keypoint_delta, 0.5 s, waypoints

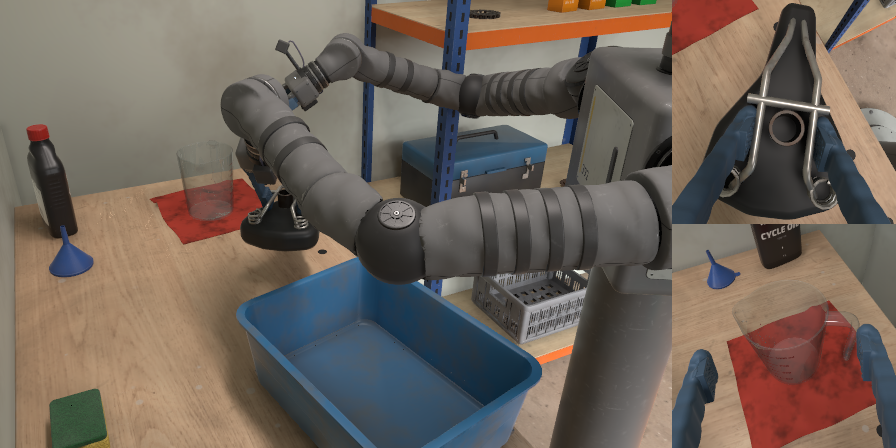R -187 446 1267, -82 54 -21, -25 0 97, 124. L -92 495 997, 11 87 49, 98 0 -21, 46. Camera 642, 0 48 88, 100 0 0

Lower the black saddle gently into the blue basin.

R500500500502501496498500504 L500474500491499502509499498
